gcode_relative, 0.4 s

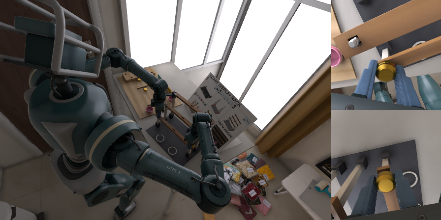R 380 -341 131, 0 0 -100, -100 10 0, 28. L 407 -73 131, 0 0 -100, -67 -74 0, 28. Base. Camera -67 -487 869, 53 41 -74, 67 -74 8

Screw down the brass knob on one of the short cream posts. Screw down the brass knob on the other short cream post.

T1 G91 G1 X0.2 Y0.1 Z0.6 A0.2 B0.0 C-24.1 S42.8
T2 G91 G1 X0.0 Y0.3 Z0.7 A-0.1 B0.0 C-24.1 S42.7
